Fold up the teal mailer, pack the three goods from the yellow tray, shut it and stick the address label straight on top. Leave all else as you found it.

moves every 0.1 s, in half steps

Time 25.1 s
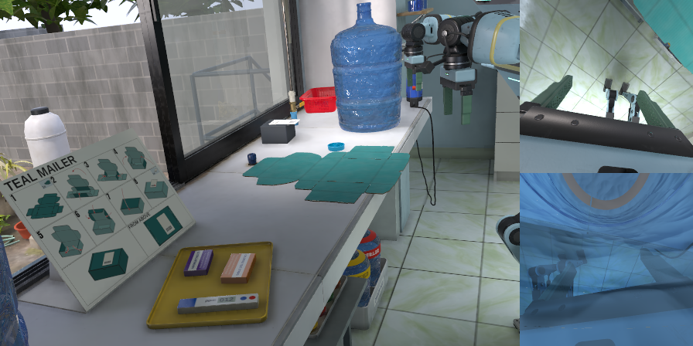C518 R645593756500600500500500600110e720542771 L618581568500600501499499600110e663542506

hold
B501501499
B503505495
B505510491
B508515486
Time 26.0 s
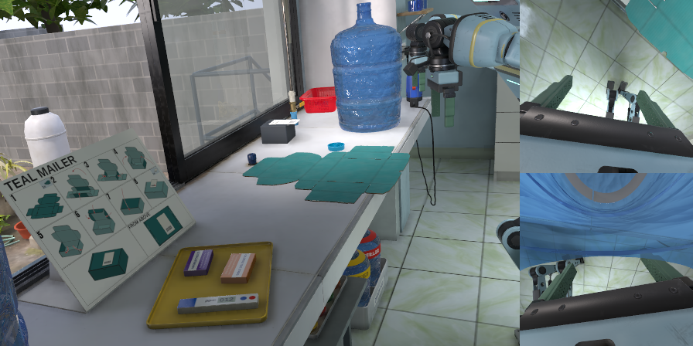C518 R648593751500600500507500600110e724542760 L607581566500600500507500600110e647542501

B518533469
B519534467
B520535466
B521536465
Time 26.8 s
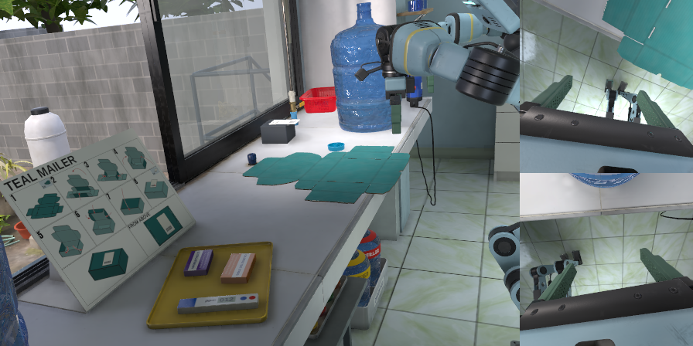C518 R655592736500600500527500596110e732541730 L578581563500600501527499596110e604542492

B517530471
B515527474
B513523477
B511519481
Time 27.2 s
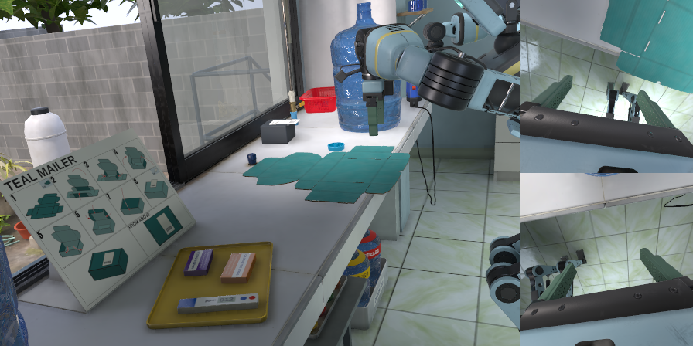C518 R657592731500600500535500594110e733541718 L566581564500600501535499594110e586542491

B508515486
B505510491
B503505495
B502503498
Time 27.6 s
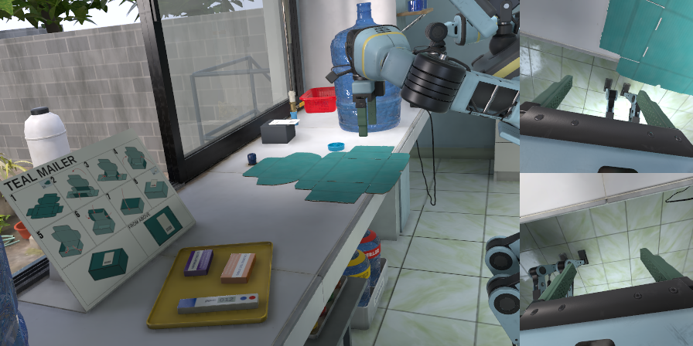C518 R658592728500600500538500592110e734541714 L561581565500600501538499593110e579542491

B505506500
B510511500
B515518500
B520523500
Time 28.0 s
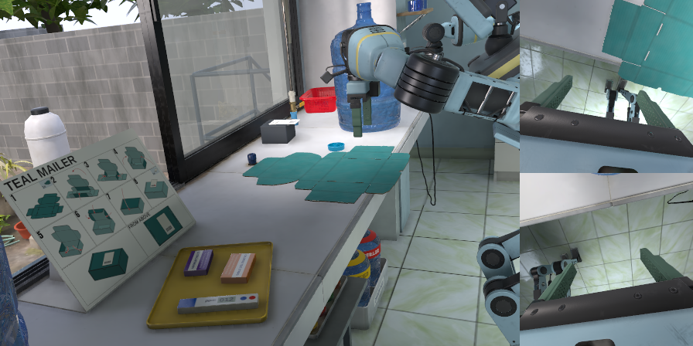C518 R653593726500600500538500592110e728542711 L557581563500600501538500593110e574542489

B524528500
B528531500
B530533500
B531534500
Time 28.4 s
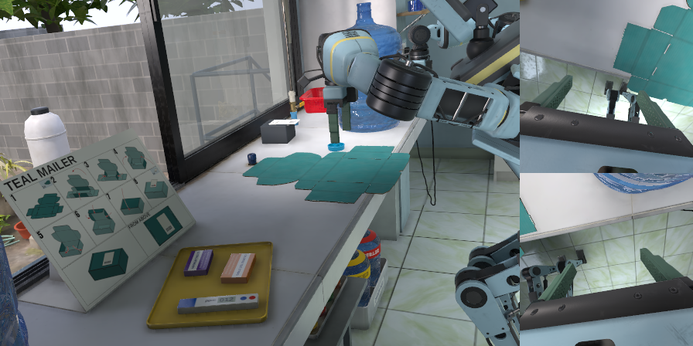C518 R637593718500600500538500592110e713542703 L540581555500600501538499593110e558542481

B531535500
B530535500
B528533500
B526530500
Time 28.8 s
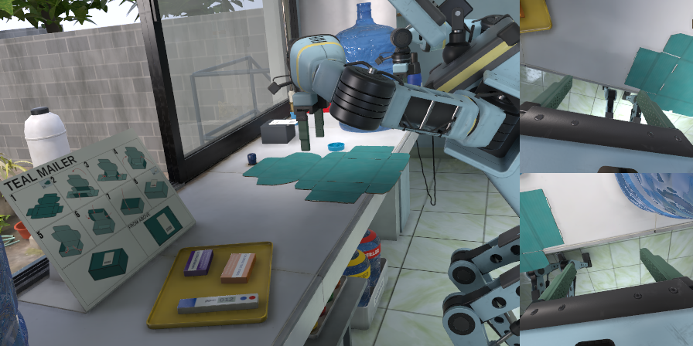C518 R621593710500600500538500592110e695542694 L524581547500600501538499593110e540542472

B523526501
B519521501
B514516500
B509510499
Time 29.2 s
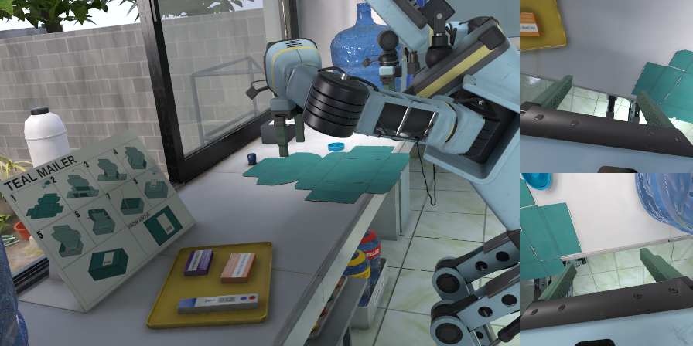C518 R607593703500600500538500592110e683541689 L511581540500600501538499593110e529542466

hold
hold
hold
hold
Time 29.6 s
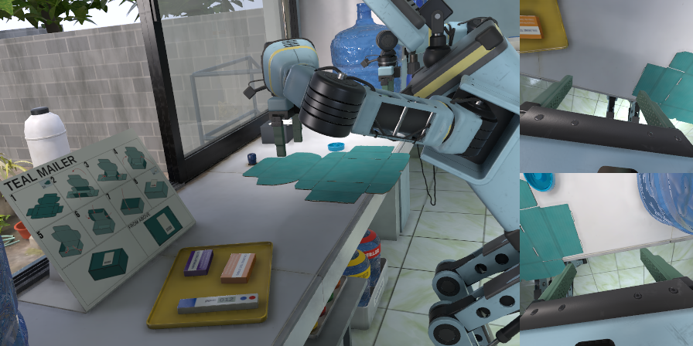C518 R607593703500600500538500592110e682542688 L510581540500600501538499593110e528542465

hold
hold
hold
hold
L500502500
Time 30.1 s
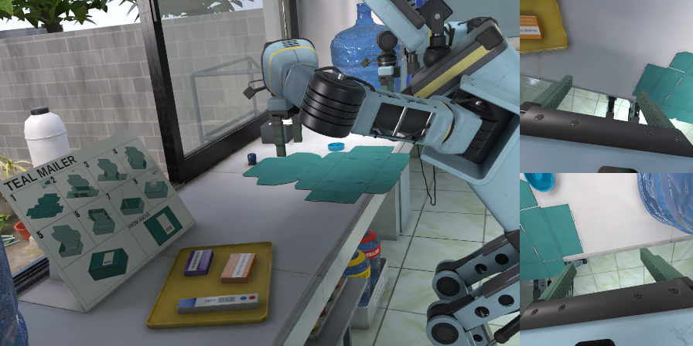C518 R606593703500600500538500592110e682542688 L510581540500600501538499593110e528542465

R500502500e500496502 Le500496500
Re500492502
Re501490502 Le500488498
Re501488502 Le500486498
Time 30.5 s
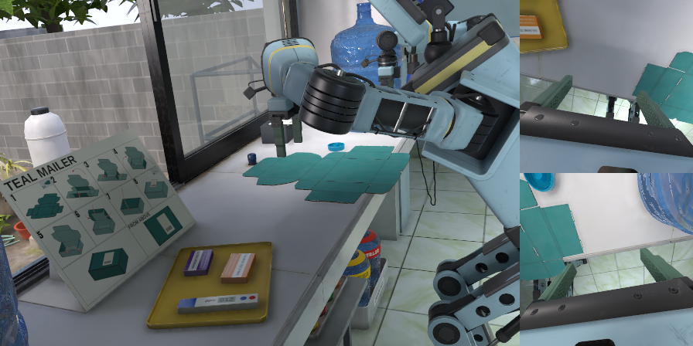C518 R606593703500600500538500592110e682540688 L510581540500600501538499593110e528541465

Re501484502 Le501484496
R500502500e501482504 Le501482496
Re501480504 L500502500e503480497
Re501478504 Le503478497
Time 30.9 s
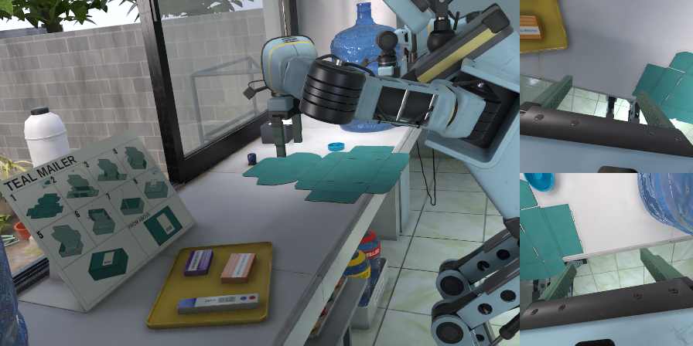C518 R606593703500600500538500592110e682536689 L510581540500600501538499593110e528537465

Re501478504 Le501478496
Re501476506 Le500476498
R500502498e499476506 Le502474499
Re499478504 Le502474499
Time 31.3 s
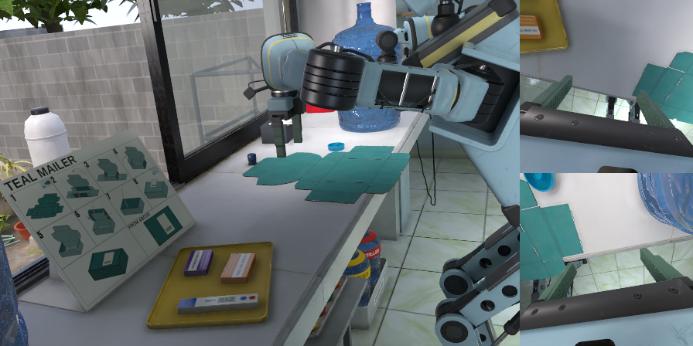C518 R606593703500600500538500592110e682531690 L510581540500600501538499593110e529531464

Re499482504 Le502478499
Re499484504 Le500480498
R502500500e499482504 Le500478500
Re499482504 Le500474498
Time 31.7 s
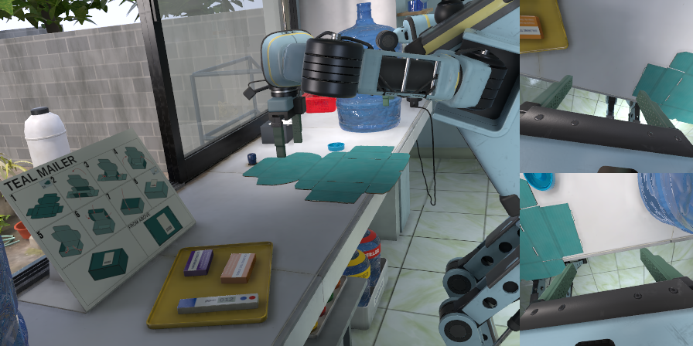C518 R606593703500600500538500592110e682527691 L510581540500600501538499593110e529526464

Re499482506 Le502474500
R500500500e499482506 Le502472500
R500498500e499482506 L500500500e503468503
Re499486504 L500500498e503472503
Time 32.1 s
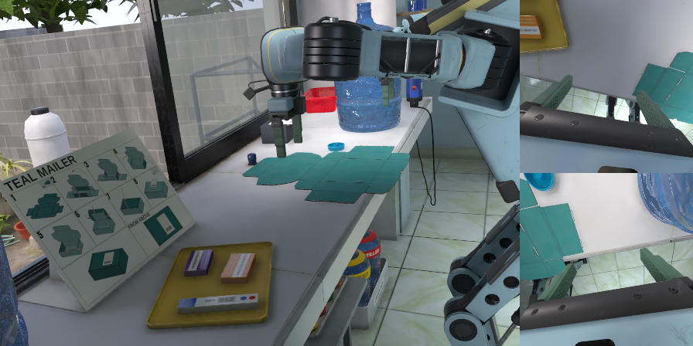C518 R606593703500600500538500592110e682523692 L510581540500600501538499593110e529520464

Re497492503 L500498500e502478500
Re500494502 Le501486502
Re502492500 Le502486500
R500498500 L500498498
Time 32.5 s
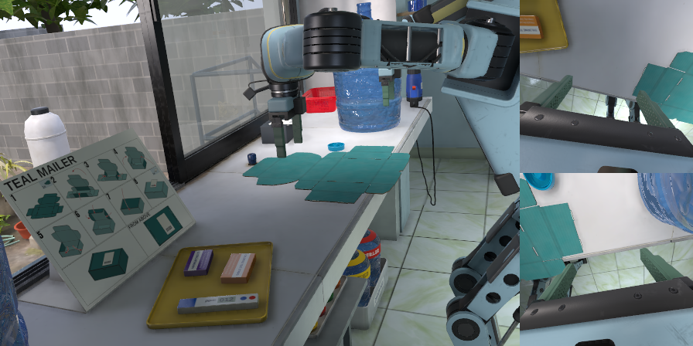C518 R606593703500600500538500592110e681522693 L510581540500600501538499593110e530516465

hold
hold
hold
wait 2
R480512481500500500484 L515520532500502500484
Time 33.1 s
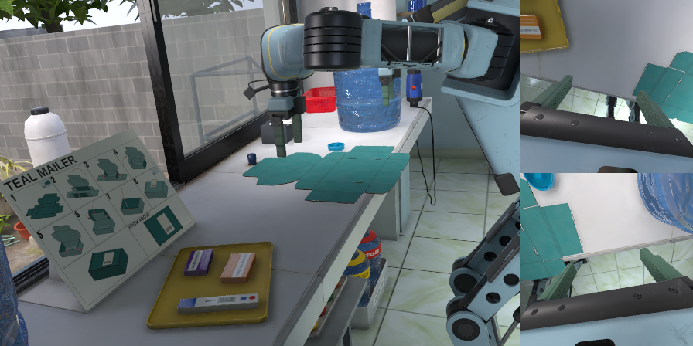C518 R606593703500600500538500592110e681522693 L510581539500600501538499593110e530516465

R460526460500500502469 L530540563500502500469
R452534453 L535548576
R452532453500502500469 L533546576500502500470e477514570
R452530451 L535546574e480514575
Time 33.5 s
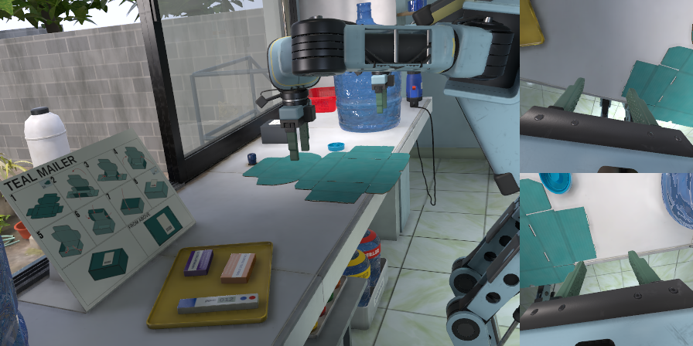C518 R597599693500600500539500592066e674537696 L517590554500600500539500592065e525519479

R452530451500502500481 L535546574500502502482e483516578
R454534452 L536548573e487522579
R454532454500502502482 L533544574502502500483e492526576
R454532454 L533548574500502500500e496528577
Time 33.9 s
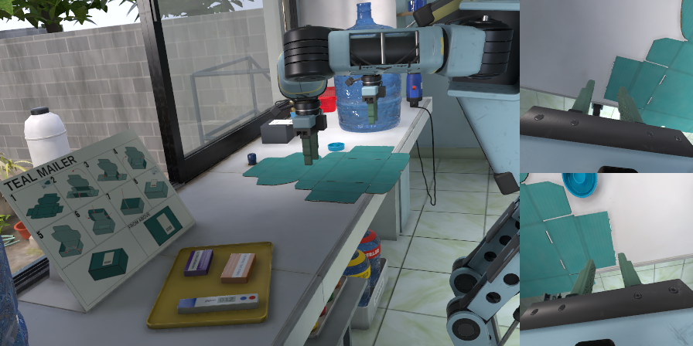C518 R587606683500600500540500592033e663553695 L525601571500600500540500592033e522524496

R454530454500502500483 L533546574500502500483e501528582
R454530454 L535546574e505530580
R454532454500502500483 L535546574502502500482e510532577
R454532454 L535546574e516534578
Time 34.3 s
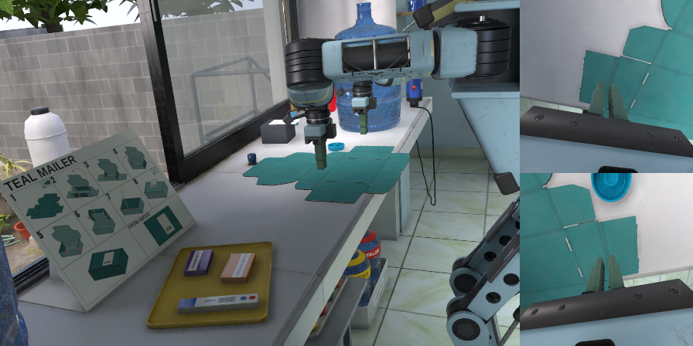C518 R576613673500600500541500591001e651564691 L533611587500600500541500591002e523531514

R457530457 L533544568500502502500e519534573
R474518473500500502500 L521528542e514520545
R490504491
R499498498 L498498501502500500500
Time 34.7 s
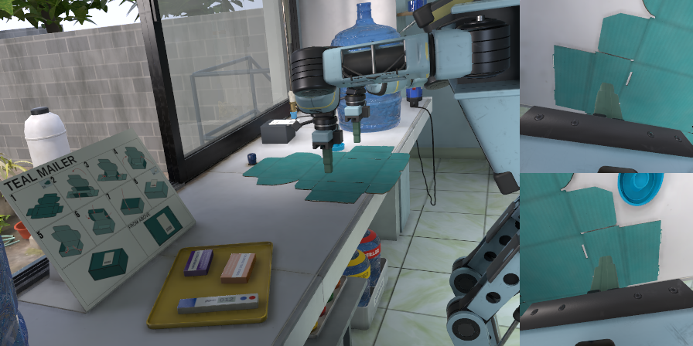C518 R570617667500600500542501591000e645570688 L538617596500600499542501591000e526535525

hold
R502506500 L500504500
R502534500 L502534500
R502562499e504514493 L504564501
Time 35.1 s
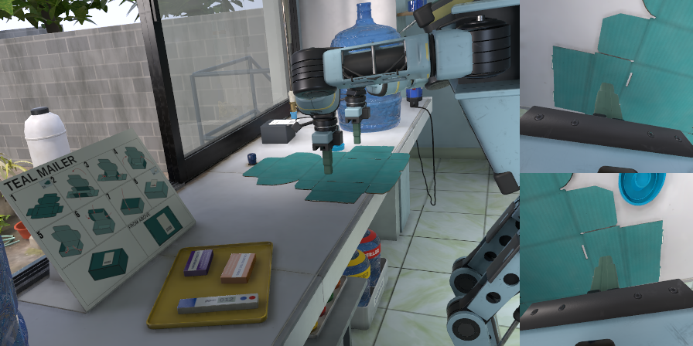C518 R570620667500600499542501591000e645571688 L538620596500600500542500591000e526537525

R500558498500502500500 L502560500
R500536498 L500538502
R500516498 L500518500
hold
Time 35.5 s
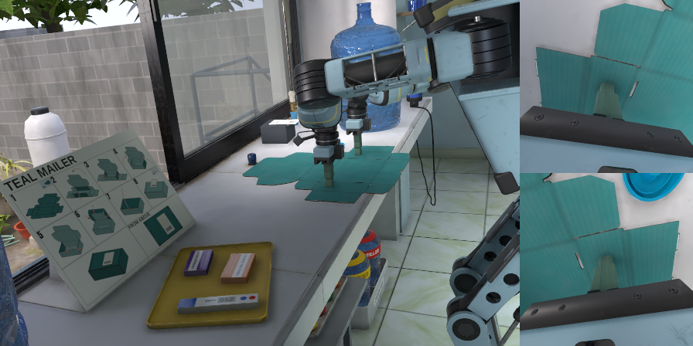C518 R570628667500600500543501590000e646573686 L538629597500600500542500591000e528543526

hold
R492506473 L494508474
R484506449 L486506449e484492455
R477508433 L477508433e483488444
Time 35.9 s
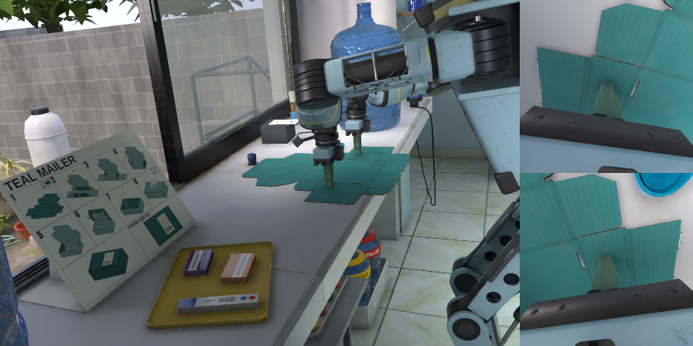C518 R569628662500600500543500590000e643575685 L537629592500600500542500591000e526542522

R475508432 L475508432
R472508436 L472508436498500500500
R472508438498498500500 L472506438
R463508440 L468506439498498500500
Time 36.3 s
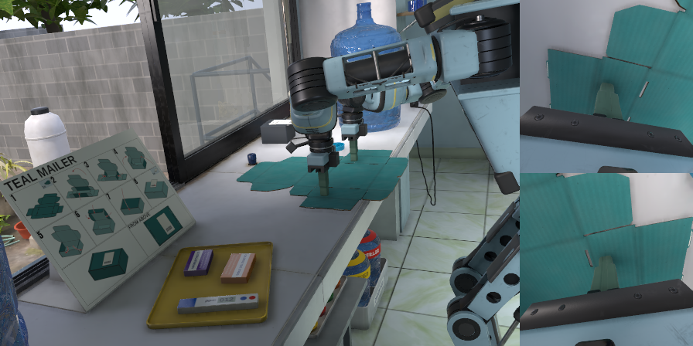C518 R563628650500600500542500591000e634580680 L531629579500600501542499591000e523540509

R458508443498496500500 L467506441e494490449
R453508449 L462506445498496500500
R445508456500496502500 L456506452498496500500
R438508466500496502500 L448506461498496500500
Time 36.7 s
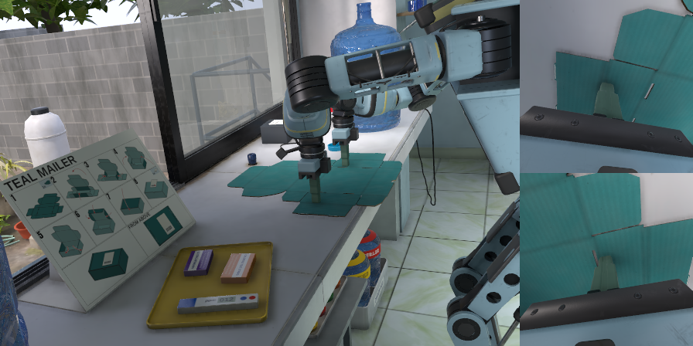C518 R554628639500600500540500592000e623583673 L524629568500600501540499592000e522538499

R434508476500496502500 L443506472500496500500
R431508487500496502500 L440506483500496502500
R431508498 L438506493498496501500
R431508506 L437506503e500504516
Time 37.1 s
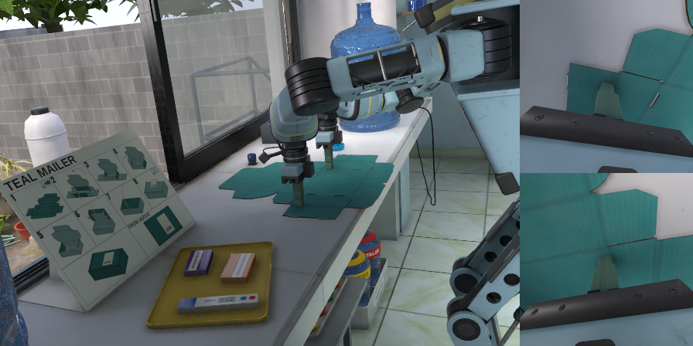C518 R542628636501600500537500593000e611582666 L513629564500600501538499593000e522539496

R430510510500498502500 L435506507500498500500e501504521
R498502501500500500510 L502502500500500500500
R498502501500500500505
hold
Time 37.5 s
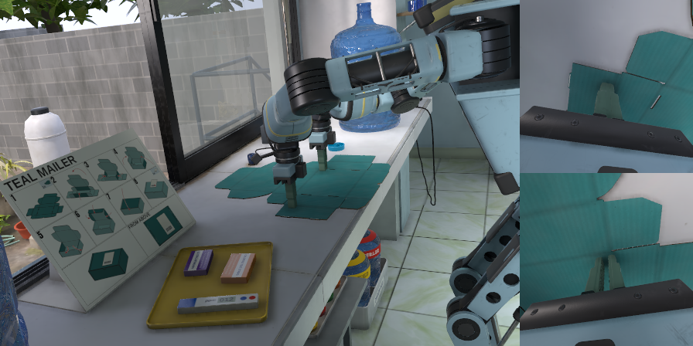C518 R537628636501600500537500593008e608581664 L509629565500600500538500593000e522539497

L502502500
hold
R498502500 L500502502
R461506507 L466504506
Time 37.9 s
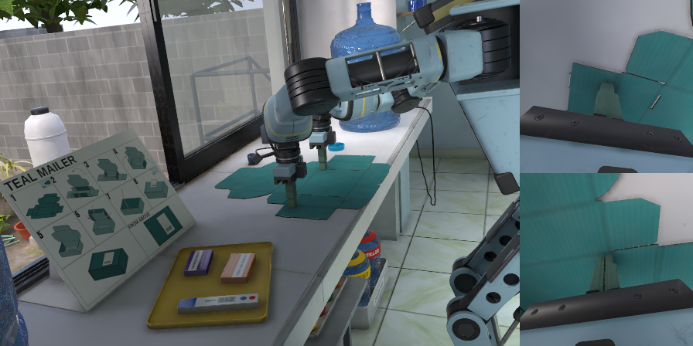C518 R536628637501600500537500593000e609581665 L508629565500600500538500593000e522539497

R416510515 L423506512500498500500
R422496516 L427492511
R460476513 L458474504
R472462530501498502500 L460462496
